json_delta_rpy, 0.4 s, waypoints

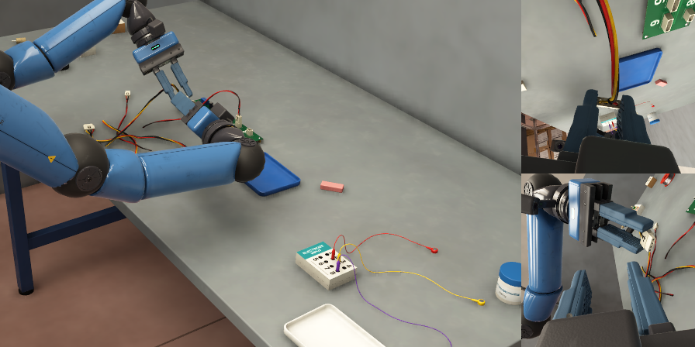R 630 71 150, -4 100 3, 66 5 -75, 38. L 661 169 126, 25 -60 -76, 91 -12 39, 22. Camera 42 -1247 859, 43 74 -51, 88 -48 4

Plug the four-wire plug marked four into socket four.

{"right": {"position": {"x": 0.0, "y": 0.5, "z": 0.2}, "rotation": {"roll": 0.0, "pitch": 0.0, "yaw": 0.2}}, "left": {"position": {"x": 26.6, "y": 12.0, "z": -9.3}, "rotation": {"roll": 23.2, "pitch": -13.8, "yaw": -15.6}, "grip": 0.00}}
